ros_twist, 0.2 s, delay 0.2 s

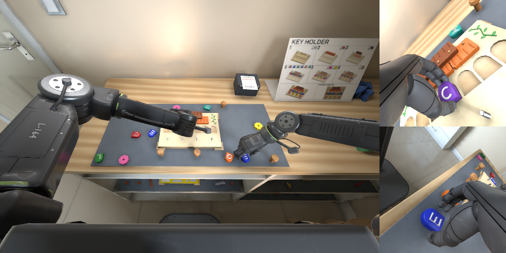R 372 -224 29, 0 0 -100, -21 98 0, 43, tips 13 12 104, 20 67 105, 5 67 105, -9 34 55, -18 33 50. L 500 -1 39, 5 0 -100, -100 4 -5, 31, tips 12 -18 104, 20 -62 105, 5 -62 105, -9 -36 47, -18 -35 42. Base. Head 0 54. Camera 127 -1 565, 59 0 -81, 0 -100 0

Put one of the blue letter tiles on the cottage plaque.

right_twist: {linear: {x: -0.001, y: 0.001, z: -0.003}, angular: {x: 0.00, y: 0.00, z: 0.00}}
right_gripper: {position: 0.043}
right_thumb: {thumb_x: 0.000, thumb_y: 0.000, thumb_z: 0.000}
right_index: {index_x: 0.000, index_y: 0.000, index_z: 0.000}
right_middle: {middle_x: 0.000, middle_y: 0.000, middle_z: 0.000}
right_ring: {ring_x: 0.000, ring_y: 0.000, ring_z: 0.000}
right_little: {little_x: 0.000, little_y: 0.000, little_z: 0.000}
left_twist: {linear: {x: 0.000, y: 0.000, z: 0.000}, angular: {x: 0.00, y: 0.00, z: 0.00}}
left_gripper: {position: 0.016}
left_thumb: {thumb_x: 0.000, thumb_y: 0.000, thumb_z: 0.000}
left_index: {index_x: 0.000, index_y: 0.000, index_z: 0.000}
left_middle: {middle_x: 0.000, middle_y: 0.000, middle_z: 0.000}
left_ring: {ring_x: 0.000, ring_y: 0.000, ring_z: 0.000}
left_little: {little_x: 0.000, little_y: 0.000, little_z: 0.000}
cmd_vel: {linear: {x: 0.000, y: 0.000}, angular: {z: 0.00}}
head: {pan: 0.00, tilt: 0.00}
